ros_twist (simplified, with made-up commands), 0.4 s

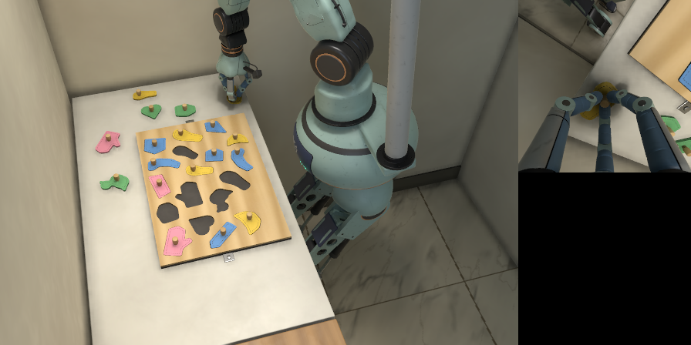R 188 -233 28, 0 1 -100, 100 7 0, 8, tips 0 -12 147, 11 6 146, -10 6 147. Base. Camera 462 1026 1103, -18 -65 -74, -96 27 0

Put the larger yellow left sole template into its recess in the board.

twist: {linear: {x: 0.045, y: 0.062, z: 0.094}, angular: {x: 0.00, y: 0.02, z: -0.55}}
gripper: {position: 0.000}
thumb: {thumb_x: 0.000, thumb_y: 0.000, thumb_z: 0.000}
index: {index_x: 0.000, index_y: 0.000, index_z: 0.000}
middle: {middle_x: 0.000, middle_y: 0.000, middle_z: 0.000}
cmd_vel: {linear: {x: 0.000, y: 0.000}, angular: {z: 0.000}}
